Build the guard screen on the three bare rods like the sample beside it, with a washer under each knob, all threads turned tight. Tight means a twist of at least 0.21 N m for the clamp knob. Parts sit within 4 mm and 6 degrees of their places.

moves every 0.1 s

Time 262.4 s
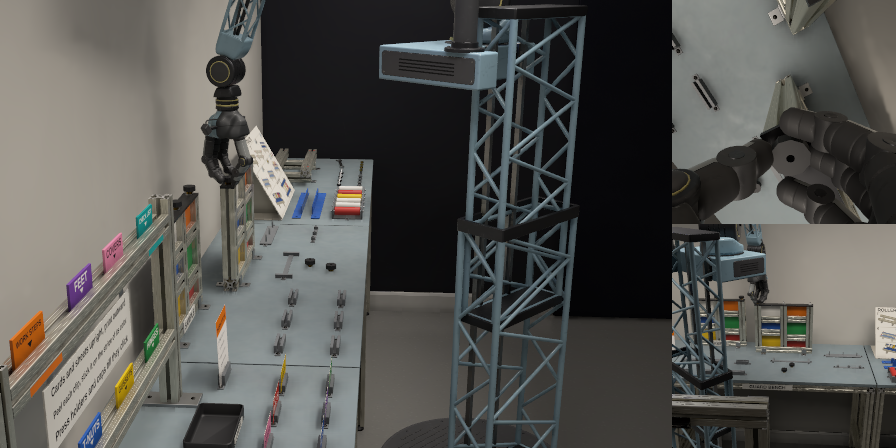C517 R427635796500600500422500563024t500480674i530505672m500528679r470506672e475461786

R496500499501552499500
R496500500500552499500
R496499501500552500500
R497500502500553500500e498506469
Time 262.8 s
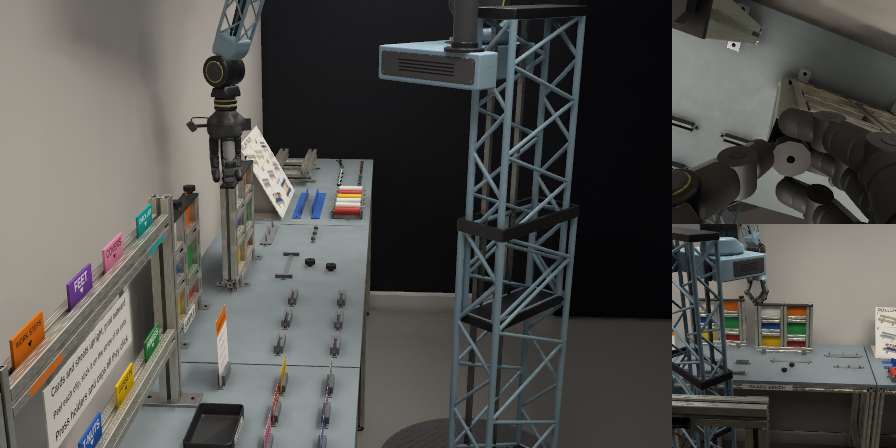C517 R426635796500600500487500599023t500481674i530505672m500528679r470505672e474462775

R498500502500553500500
R498500502500552500500
R499500502500549500500
R500500503500541500500t500523489i500499500m500471491r500499500
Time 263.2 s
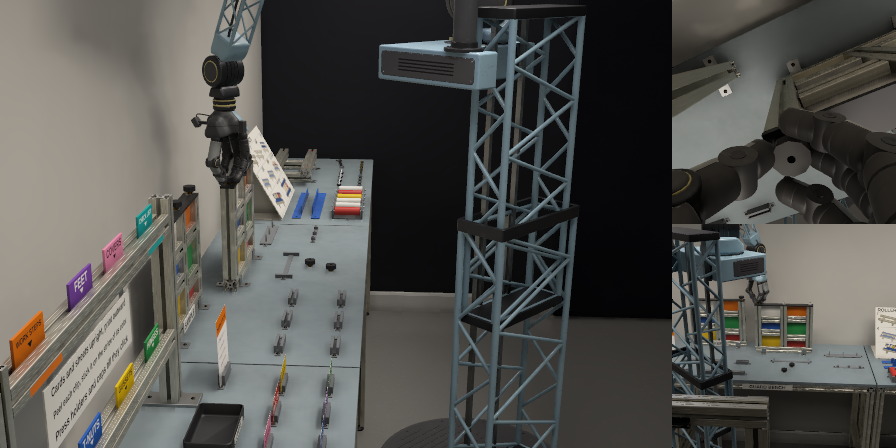C517 R425635796500600500556500583023t500482674i530505672m500528679r470505672e473466763

R500500502500530499500
R501500502500516499500
R501500502500506500500
hold
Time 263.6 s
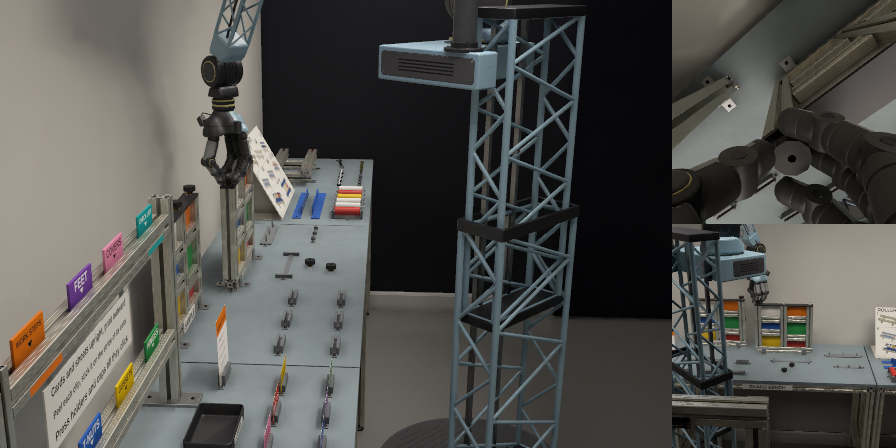C517 R425635796500600500571500571023t500482674i530504672m500528679r470504672e473467758

hold
R500500500500500500500
hold
R501500501t500523490m500469489r500499500
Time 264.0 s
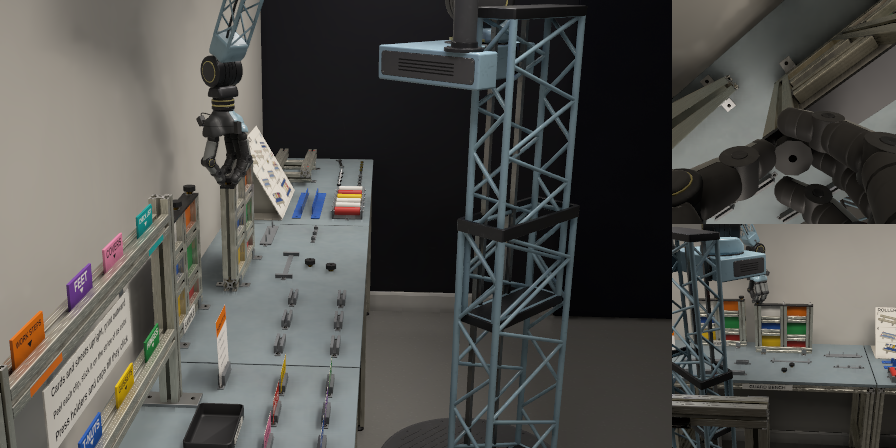C517 R425635796500600501570499571023t500482674i530504672m500529680r470504672e473468757

hold
R500500500500500500500
hold
hold
hold
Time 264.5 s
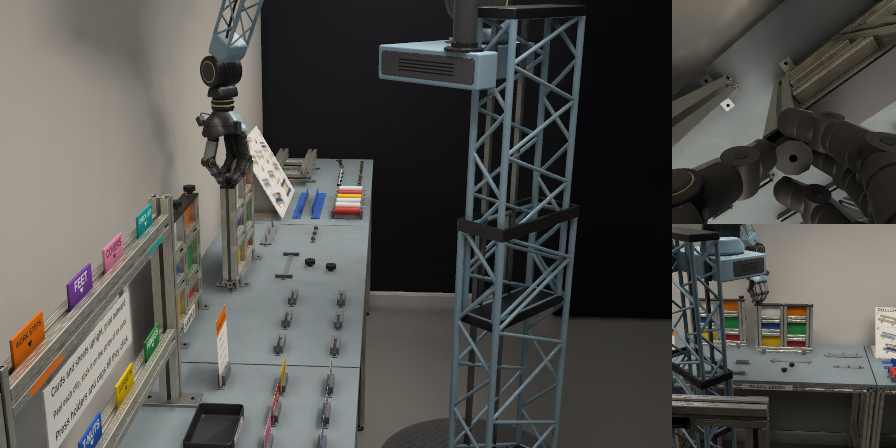C517 R425635796501600501569499572023t500483674i530504672m500529680r470503672e473468757

R501500501t500519492m500473491
Rt500508497m500488497
Rt500500499m500500501
Rt500500499i500501500m500501500r500501500
Rt500500499i500502500r500502500
Rt500500499m500500499
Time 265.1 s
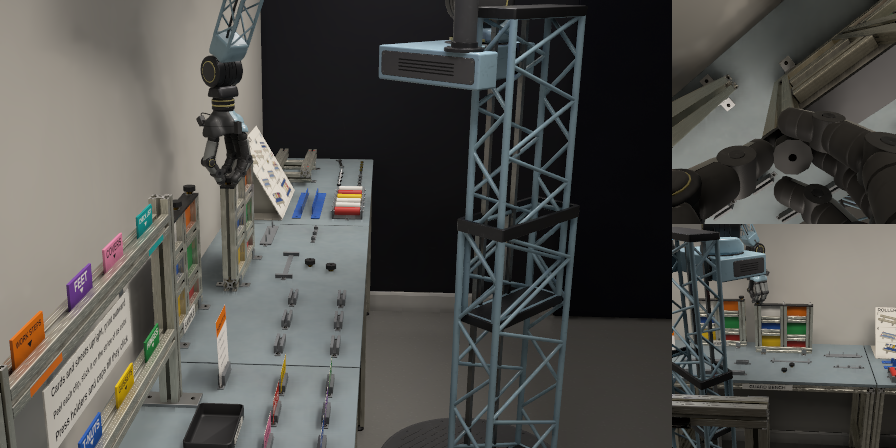C517 R425635796501600501570499572027t500480674i530505672m500531680r470504672e473468757

Rt500499500i500503500m500502499r500503500
Rt500494501i500510502m500505499r500510502
Rt500490501i500516504m500504499r500517504
Rt500490501i500516504m500500499r500517504
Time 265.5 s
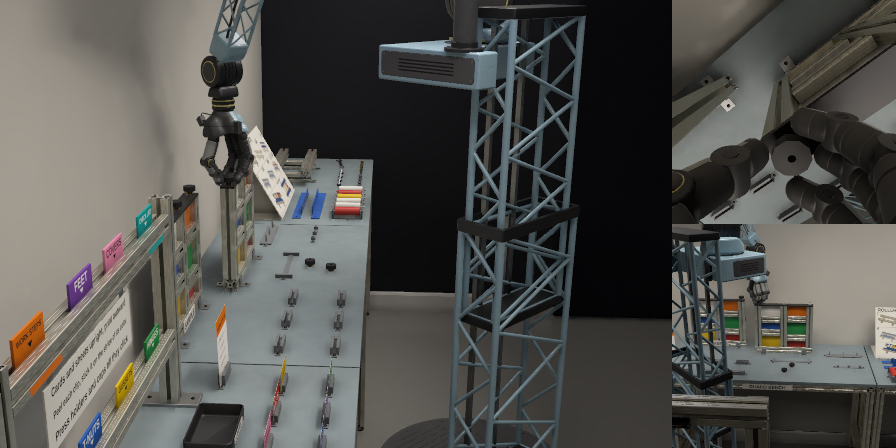C517 R425635796500600501570499571038t500474675i530517675m500535679r470516675e473468757

Rt500495501i500512503m500497499r500512503
Ri500507502m500496499r500507502
R500499500t500498501i500506502m500498500r500506502
R501493501499499501500t500496500i500507501m500501500r500507501
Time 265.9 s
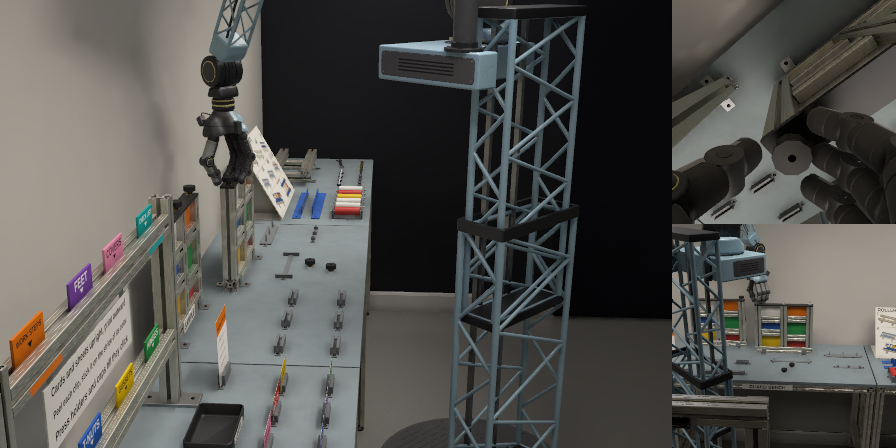C517 R425634796500600501570499572038t500470676i530527678m500532678r470527678e473468757

R501486502499494501500t500496500m500501500
R502482503500480500500
R504483501500466500500m500499500
R516493506500460500500
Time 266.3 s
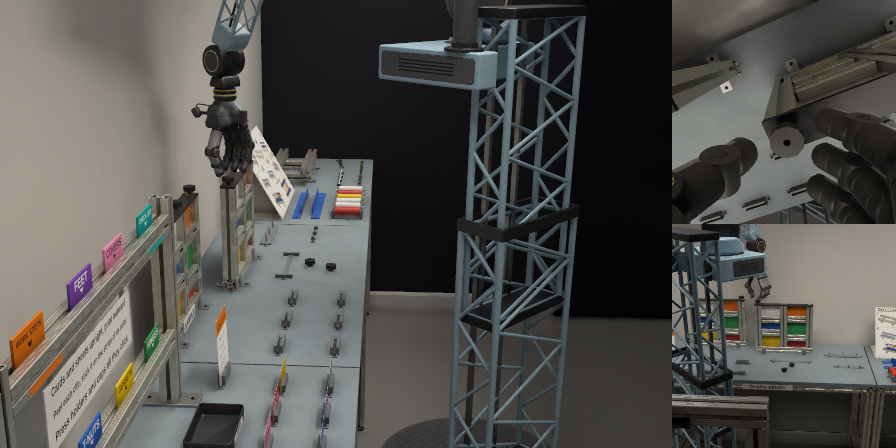C517 R426628797499600500541500591042t500467676i530531678m500532678r470531678e476461762

R534506514500460500500
R545517519499460500500
R546521520499461500500
R545526520500461499500
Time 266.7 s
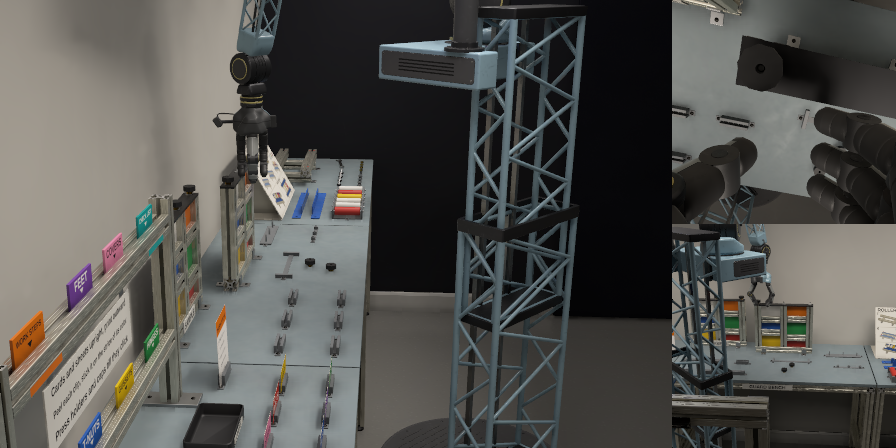C517 R445635805500600500483500599042t500467676i530531678m500532678r470531678e477456783

R544529519500461500500
R543532519499460500500
R542536522499458500500
R542542522500455499500
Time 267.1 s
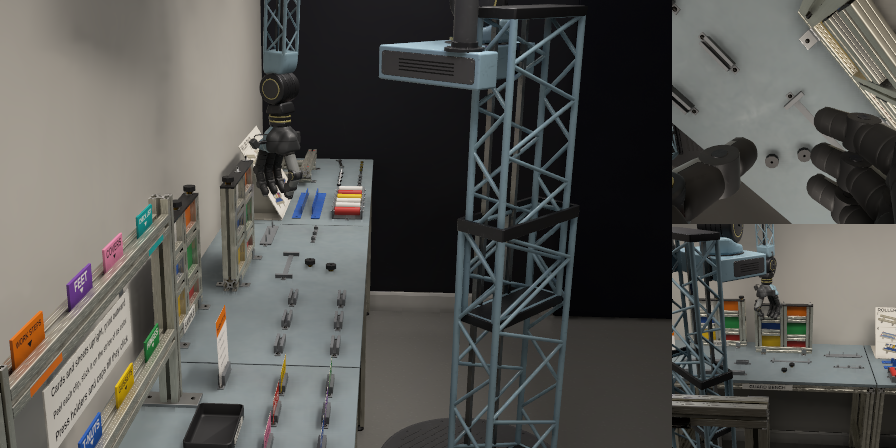C517 R463650814500600500429500570042t500467676i530531678m500532678r470531678e476464807

R538546521500454500500
R536548521500454500500
R534550522500454500500
R533551522500454500500
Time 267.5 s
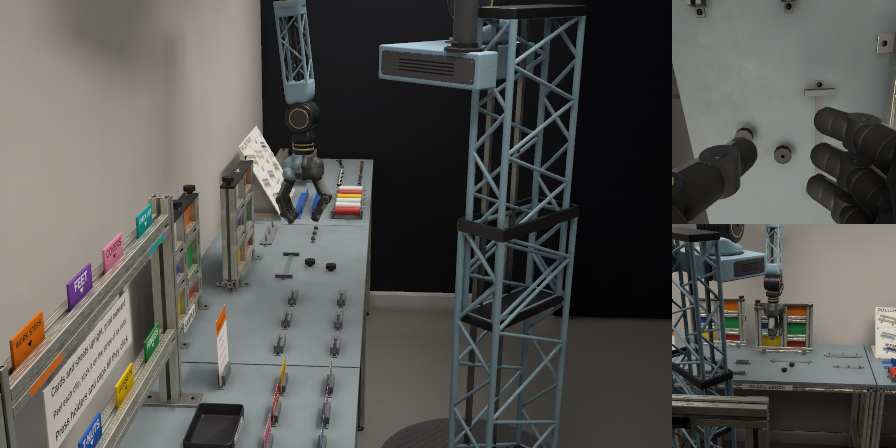C517 R478671822500600500400500508042t500467676i530531678m500532678r470531678e472483821

R531552520500454500500
R531552520500455500500
R530550520500456500500
R528546519500459500500
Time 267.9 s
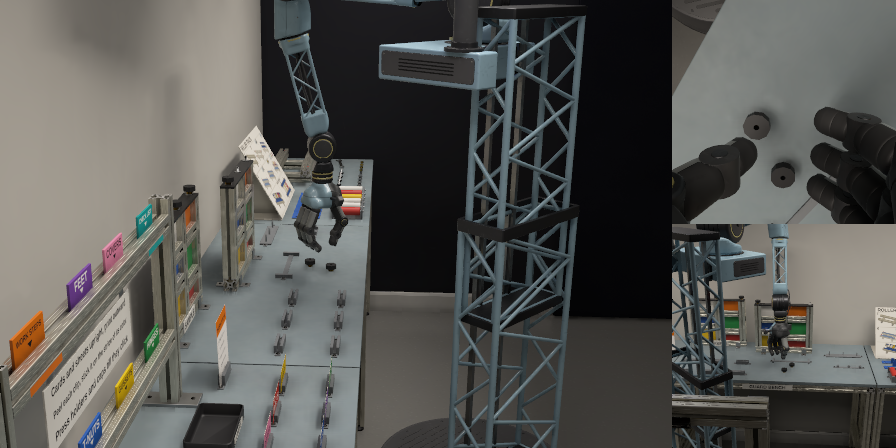C517 R490693831500600499417500444042t500467676i530531678m500532678r470531678e469507825

R521535515501468500500
R514523510501479501500
R507510504501490501500
hold
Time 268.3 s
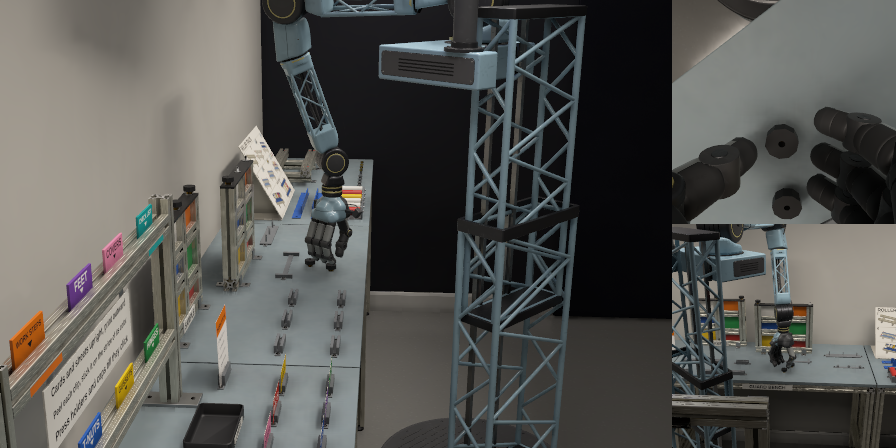C517 R495701834499600500435499424042t500467676i530531678m500532678r470531678e467521821

hold
R499500500
R499501500500502499500
R500504502500505500500
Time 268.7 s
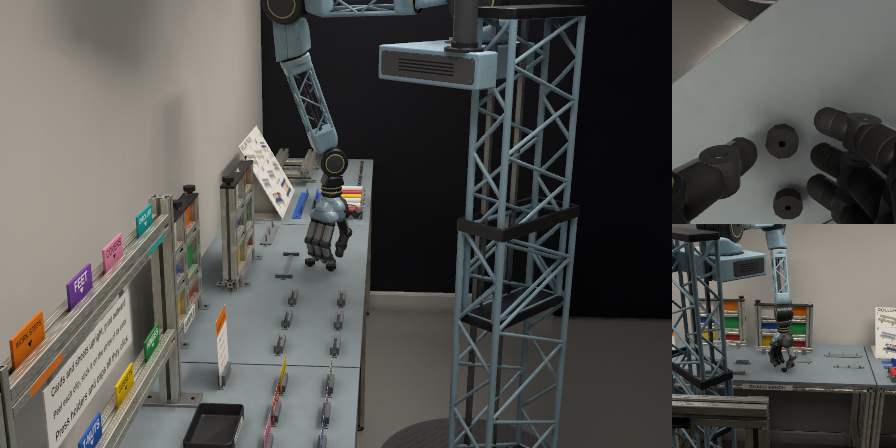C517 R495702834500600500433500425042t500467676i530531678m500532678r470531678e467521821

R499507503500508500500
R500511503500509500500
R499513503500508500500
R500514501
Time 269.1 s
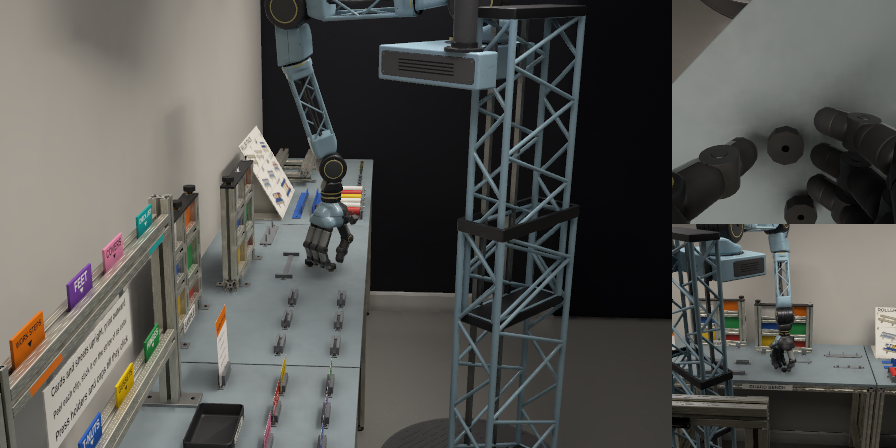C517 R495707836500600500425500434042t500467676i530531678m500532678r470531678e468525825

R500512500t500502500i500498500m500498500r500498500
R500507500t500505500i500495500m500494500r500494500
Rt500509500i500491500m500491500r500491500
Rt500511500i500489500m500489500r500489500
